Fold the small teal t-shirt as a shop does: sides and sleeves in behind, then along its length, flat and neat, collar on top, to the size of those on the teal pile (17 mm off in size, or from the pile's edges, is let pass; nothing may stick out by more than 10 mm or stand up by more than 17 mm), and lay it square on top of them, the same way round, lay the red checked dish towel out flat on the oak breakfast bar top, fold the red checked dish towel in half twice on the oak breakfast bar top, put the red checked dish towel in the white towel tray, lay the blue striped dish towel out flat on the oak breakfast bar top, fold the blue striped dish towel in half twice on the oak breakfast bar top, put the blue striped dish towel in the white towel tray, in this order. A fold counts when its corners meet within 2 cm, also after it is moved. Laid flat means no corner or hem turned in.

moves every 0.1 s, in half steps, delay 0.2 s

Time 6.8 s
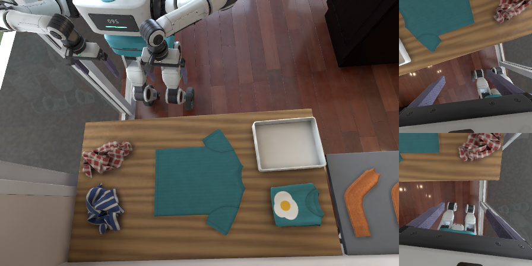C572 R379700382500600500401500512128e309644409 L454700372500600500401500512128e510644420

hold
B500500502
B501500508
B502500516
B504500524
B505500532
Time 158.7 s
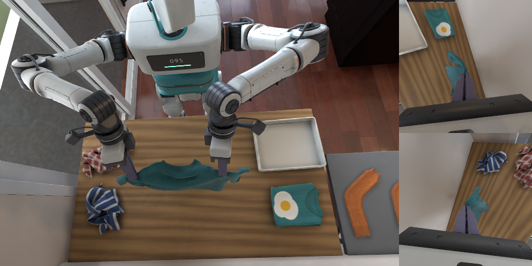C572 R437666267502588452479547586003e373626335 L506666269502588453486454413003e563622347

R501500477496500501500 L503502477496500501500
R502502452492502500500 L504502452492498500500
R502504444489502498500e512504491 L503504442488498501500
R502502444487502499500e511504493 L502504444488498501500
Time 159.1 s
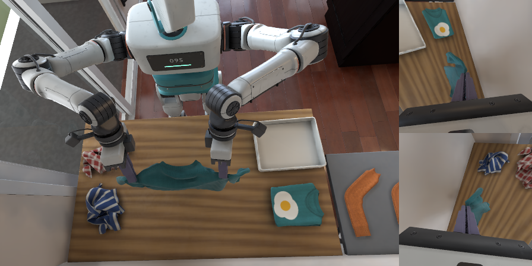C572 R437666263502587451479548585003e374626335 L507666266502587451486452413003e563622346

R503498448487502497500e510506492 L503500448488498501500
R503502448487502499500 L503500448488498501500
R502502446489500498500 L502502446488500501500
R502502444489500498500 L504502446488500501500
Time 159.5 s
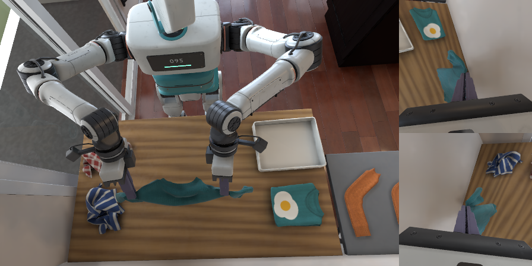C572 R437666251502583444482556581003e377627333 L507667254502583444488445417003e560624342

R502502446487502499500 L502502446488498501500
R503502448487502499500 L503502448488498501500
R501502457489500498500 L503504456488498501500
R500506465491500498500 L502504465490500500500
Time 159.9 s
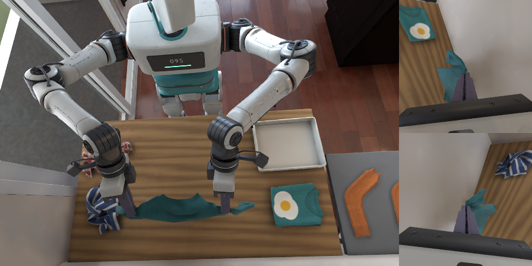C572 R438667238502577437483563576003e381630329 L508668240502578437489438423003e556628338

R501506469491500498500 L501506469492500500500
R501506469492500500500 L501506469492500500500
R503506469492500500500 L501506469492500500500
R503506469492500500500 L501506469492500500500
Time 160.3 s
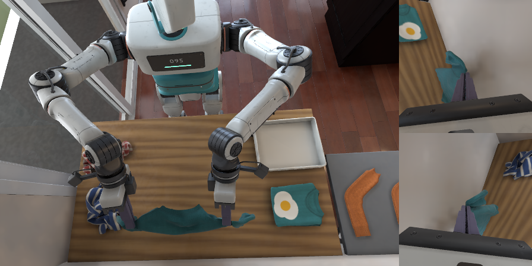C572 R438669230503573432483567572003e383633327 L508669233503573432489433427003e554630335

R501506469492500500500 L501506469492500500500e490504492
R499506469492500500500 L501506469492500500500
R501506469492500500500 L501506469492500500500
R502506471492500500500 L502506471492500500500
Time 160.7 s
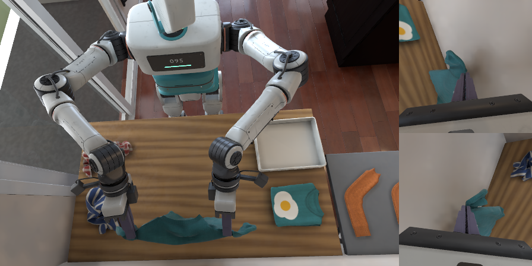C572 R438670223503569428483571568003e385635325 L508670226503569428489429431003e552632333

R502506483 L500506484
R501504496 L501504494
R498502500 L500504500
R498504500 L500506502
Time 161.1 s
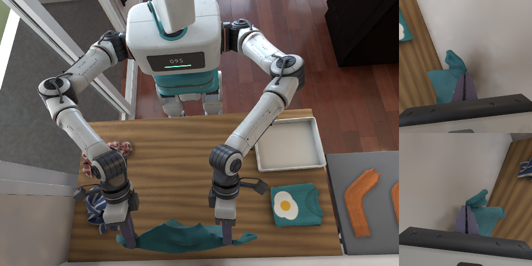C572 R439672219503567426483574566003e386637324 L508672222503567426489426433003e551633332

R500504500
hold
hold
hold
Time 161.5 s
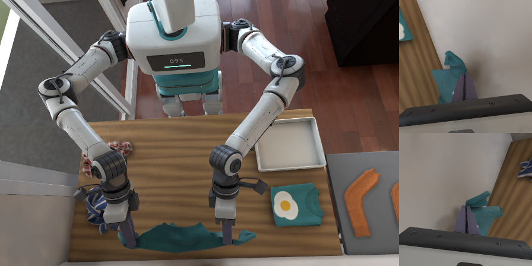C572 R439672219503567426483574566003e386637324 L509673222503567426489426433003e551634332

R500510516502500500500 L500510516502500500500
R499522533506500501500 L497520533506500499500
R497524542506500501500 L499524539506500501500
R497524542506500501500 L499524539506500501500
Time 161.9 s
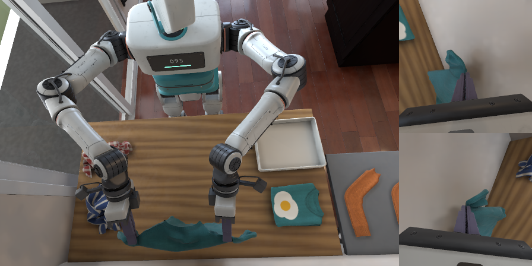C572 R439674221503568427483573566003e385637324 L508674224503568427489427432003e552633332

R499526539508500500500 L499524539508500500500
R498526537508500500500 L499524539508500500500
R499526539508500500500e484494510 L499526539506500501500
R497526542508500500500 L499528541506500501500
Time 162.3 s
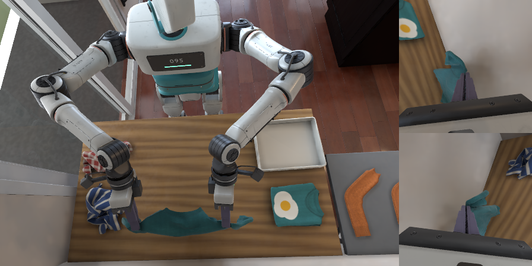C572 R438679230503572430483569570003e380637326 L508680233503572430489431428003e557633335

R498534546508500500500 L498534548508500500500
R497544552508500500500 L497544552508500500500
R498550556508500500500 L496548554508500500500e517498513
R496550556508500500500 L498550556508500500500
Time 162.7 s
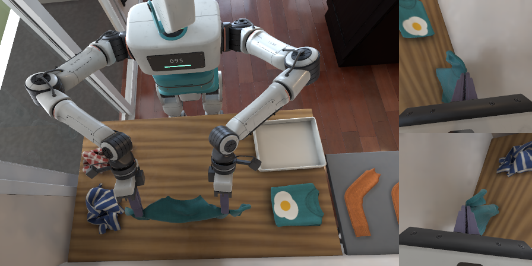C572 R438688242503576435483565574003e374637328 L508688245503576435489435425003e563633338

R496550556508500500500 L498548556508500500500
R498548556508500500500 L498550556510500500500
R498548556508500500500 L496550556511500502500
R496550556510500500500 L496550556509500502500
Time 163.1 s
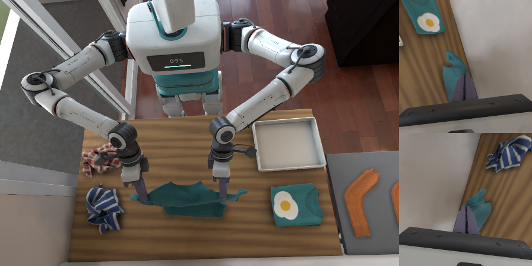C572 R437699254503579439483560578003e369639330 L507699257503579439489440421003e567634340

R496550556511500502500e491504504 L498548556508498500500
R498550554509500502500 L498548556508498500500
R498548554508500500500 L498550556508500500500
R496550556508502500500 L498550556508500500500e506506501
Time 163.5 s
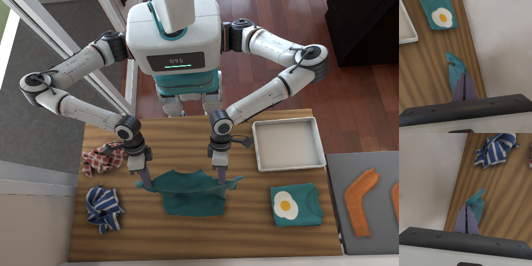C572 R437710267502583444482555582003e366641331 L507710270502583444490445417003e570636341

R496548556508502500500 L496548556510500500500e504504499
R498548556508500500500 L496548556510500500500e503510497
R498550556510500500500 L498550556508500500500e505514497
R498548556510500500500 L498548556508500500500e505514497
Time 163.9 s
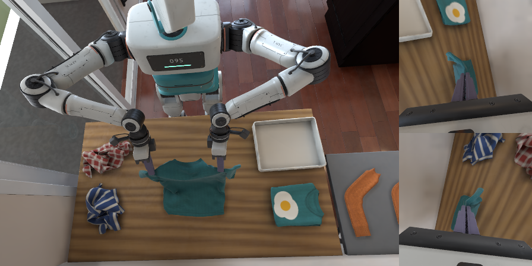C572 R436719278502586449483551584003e365643331 L506720281502586449489449414003e571638341

R498546556511500502500 L498546556510500500500e503514495
R496542554511500502500 L498542554513500501500e501512496
R496540554511500502500 L498540554513500501500
R498540554510500500500 L498540556512500499500
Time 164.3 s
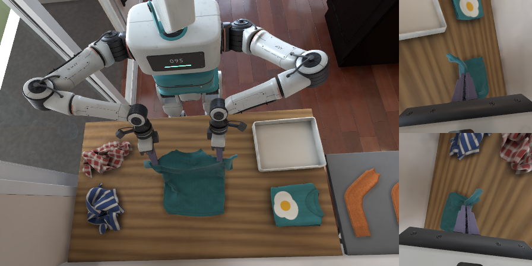C572 R436731292501590456483544588003e364648330 L506731294502590456490456411003e572641340

R498540554512500499500 L498540554510500500500
R496542554513500501500 L498540554510500500500
R498542556511500502500 L498540554511500502500
R498540556510500500500e507514492 L498542556513500501500
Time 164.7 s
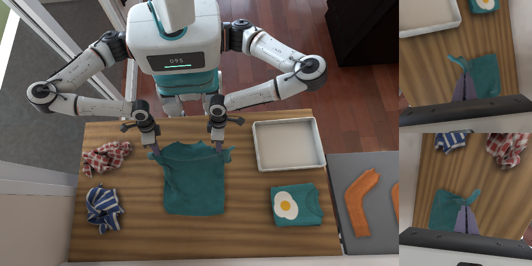C572 R435739302501593462483537591003e363651329 L505739305502593462489462408003e572644339

R498540554510500500500 L498542556512500499500
R498540554511500502500 L496540554510500500500e489518486
R498540554513500501500 L496540554511500502500e489520488
R498540554512500499500 L498540556511500502500
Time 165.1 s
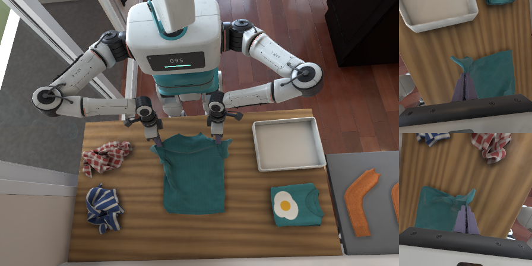C572 R435749316501595470483529594003e366656326 L505749319502596471490471405003e570650335

R498540556510500500500 L498540554510500500500
R496540556510500500500 L498540554512500499500
R496542554510500500500 L498540554511500502500
R499540551510500500500 L497540552511500502500
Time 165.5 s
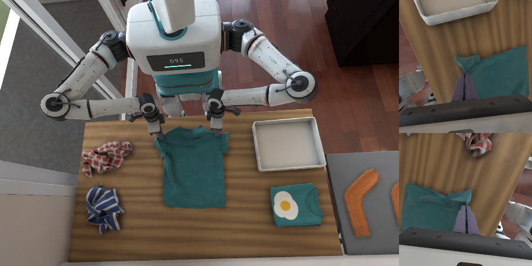C572 R434757327501597477482523596003e367661325 L504757330501597477490478403003e569655333

R500536535509500502500 L498536535508500500500
R499532515506500501500e511518495 L499532515506500501500e500532498
R499530506506500499500e503510497 L499530506506500501500e509540502
R499526504e502516502 L501528504e509534502
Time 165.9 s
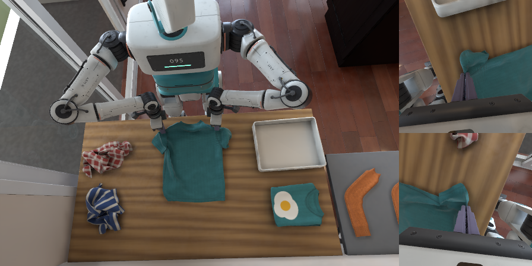C572 R434766336500599484483516597003e369669323 L504766339501599484490484402003e567663331

R500516502502500500500 L500516502e500520502
Le500502500
hold
hold
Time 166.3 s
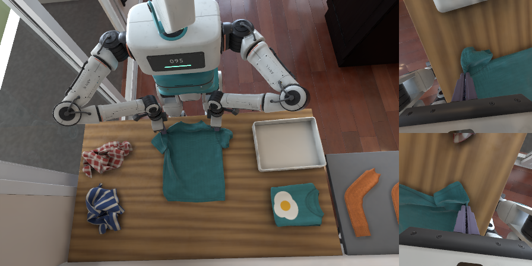C572 R434770336501599486483514597003e369672323 L504770339501599486490486402003e568670331

L500500500502500500500
hold
hold
hold
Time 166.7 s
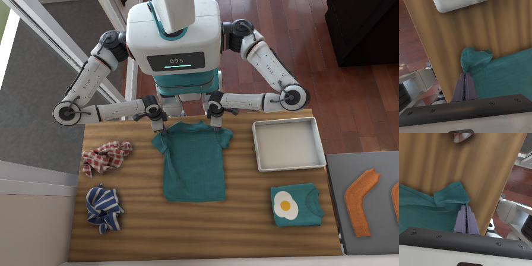C572 R434770336501599486483514597003e369672323 L504770339501599486490487401003e568669331

R498508500511506502500 L500508500510492500500
R498516500521514502500 L500518500519484502500
R502520498524518499500 L500520500523482503500
R502518500520518500514 L500518500521484502514
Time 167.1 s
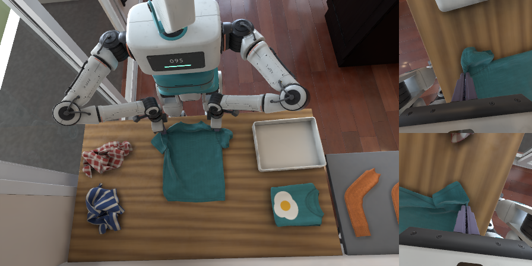C572 R434772336500600491486509599003e369672323 L504771339501600491494491401003e568669331

R499510506510508500500 L499510504513492501500
R499504513504500499527 L499504513502500502527
R498504517500498500500 L502504516
R498504517500498500533 L502502516500502500514
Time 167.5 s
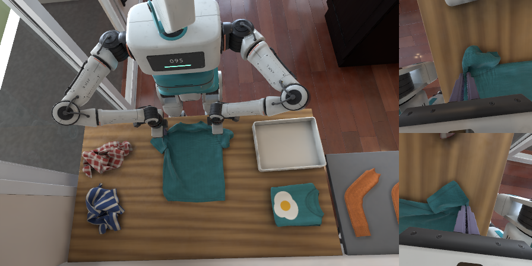C572 R434774337500600503495497600011e368673324 L504774341500600503502503400030e569670332

R497504515500498500500 L502502518
R497504515500498500513 L501504514500502500513
R498504519 L500502518
R497504515 L502502516
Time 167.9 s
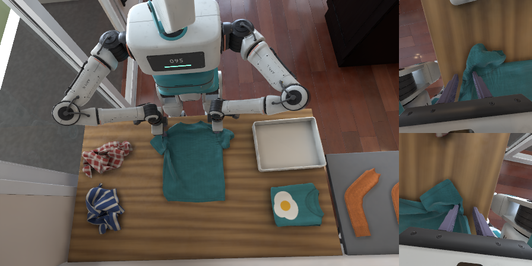C572 R434774340500600503494497600054e368673324 L504774343500600503502503400054e570671332

hold
R497500507 L501500504
R499484504e502482498 L501484504
R498466502 L500464502
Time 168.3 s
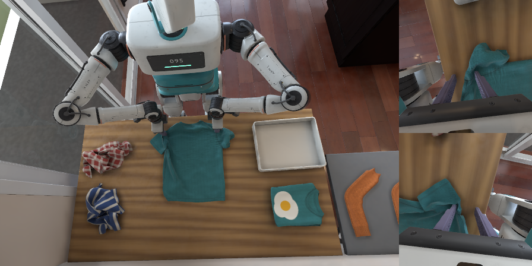C572 R434774342500600502493498600057e367674324 L504774346500600503501503400057e570672333

R500456502 L500454500
R499456496500496500495 L502456498500502498495
R497460470498484500500 L508460480500514500500e506460509
R496464446498472500489 L515464466500524500489
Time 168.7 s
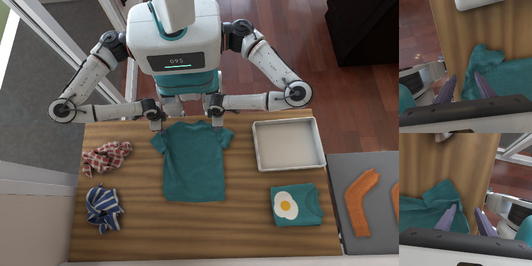C572 R433766343500600503493497600057e367669325 L504766346500600503501503400057e571668333

R496464435500466500500 L519466459498528500500
R495466433500466500495 L519466457498530500495
R495466433498466500500 L519466457498530500500
R495466433498466500495 L519466457498530500495
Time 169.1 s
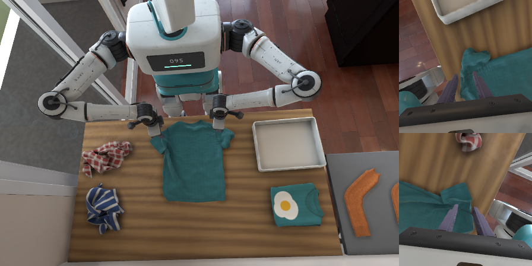C572 R432757329500600502469498595041e363660327 L508757337500600502480502402041e576658338

R494466436498464500500 L519464457500530500500
R493464434498464498494 L519466459500530498494
R493466434498466498500e503482503 L519466459498530498500
R495468440498468500500e504480501 L518468461498528500500
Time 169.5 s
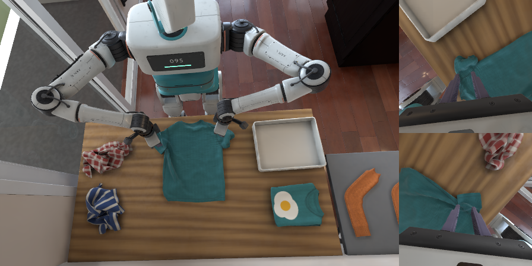C572 R431749315500600501445499583030e362656329 L512749328500600501458501409030e580653342

R498480464500480500500 L513482477500518500500
L504494491
hold
hold
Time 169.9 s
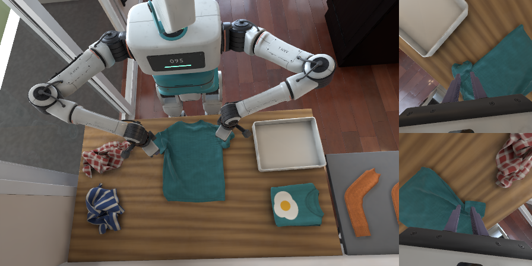C572 R430745306500600500433500574030e363653329 L515745322500600501446501416030e581651345

hold
hold
R491520516498500500494 L504520509500500500494
R483542533498500500488 L506540519500500500488
R480548537500500500500 L507546521e506518499
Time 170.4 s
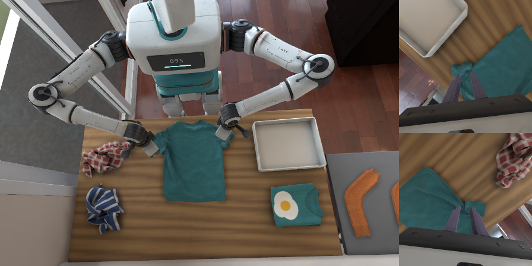C572 R430745306500600500433500574030e363653329 L515745322500600500446501416030e581651345

R480546537502500500488 L508546519500500500482e499516496
R480546537 L508546519
R480548539500500500496 L507546521500500500496
R480546539 L507546521e511534502
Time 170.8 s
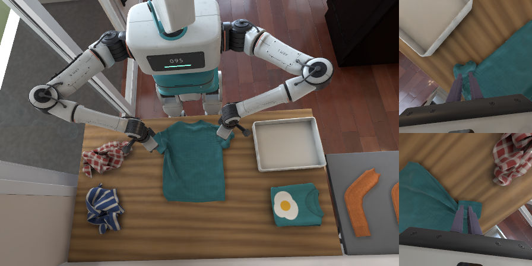C572 R426756315500600500433500574012e358659331 L517756327500600501446501416012e582656344

R481546535 L506546519e513544505
R488544521 L505542511e507540503
R497540507 L503540503e499528496
R500538500 L500538500
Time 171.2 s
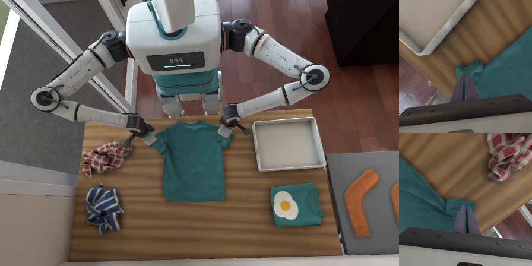C572 R422765322500600500433500574005e356663333 L518765331500600501446501416005e583663344

R498536500e505512493 L500536500e497528497
R490522502e490524508 L504522499e508528508
R482506502e476522522 L508506500e511516512
R474504504 L511502502
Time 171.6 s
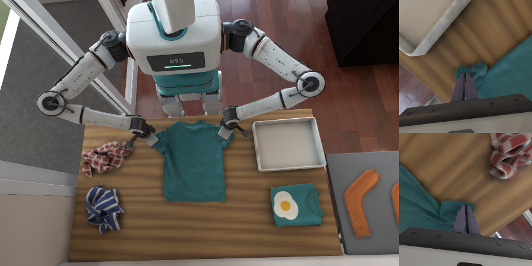C572 R421774323500600500433500574005e356669332 L518774331500600501446501416005e583671344

R472502502 L511502502
R472502502 L511502502
R474502504 L511502502
R474502504 L511500502
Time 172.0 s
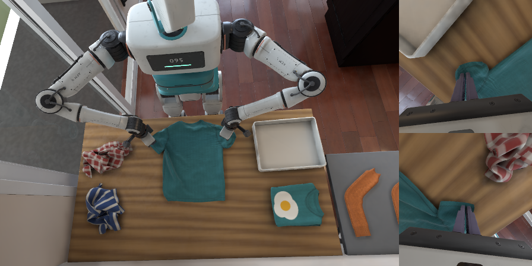C572 R417774324500600500433500574005e352670336 L520774331500600500446500416005e585671345

R474500504e477508526 L511498502500500500500
R482486502e479510525 L506484501
R494470501 L502468500
R500460500 L500462500
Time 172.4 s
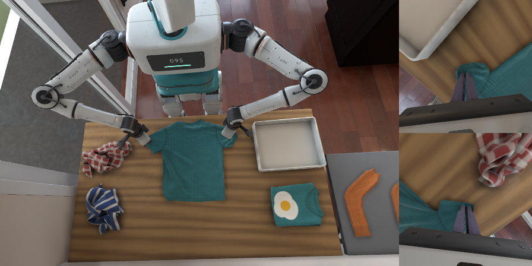C572 R412774325500600500433500574005e347671341 L522774332500600500446500416005e586671348

R500462500 L500464500
R500478500 L500476500
R500494500
hold
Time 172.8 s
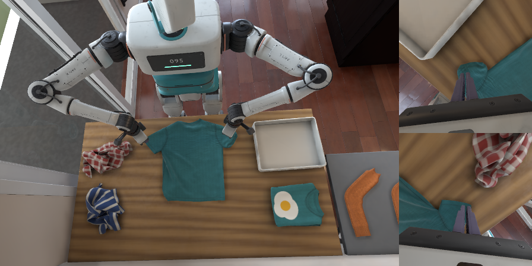C572 R411767325500600500433500574005e345669344 L522766332500600500446500416005e588667350

hold
R514500470500492500500 L492502465500508500500
R528500441500482500500 L484502430500518500500
R533500427500480500500 L484502418500520500500e464490459
